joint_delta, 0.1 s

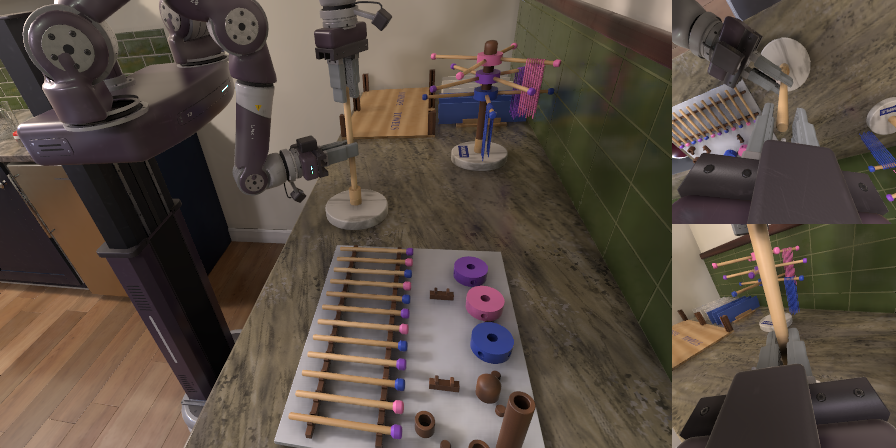R joints -30 50 71 75 0 -106 0, 424 26 170, 86 51 0, 51 -86 0, 13. L joints -24 28 9 102 0 41 167, 426 28 288, -1 0 -100, 60 80 0, 26. Torso joints 936. Base. Camera 537 -739 508, -18 80 -57, 98 14 -11

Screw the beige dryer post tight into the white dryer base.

R502502500498500501502487 L500502500499501500499483 B500500500
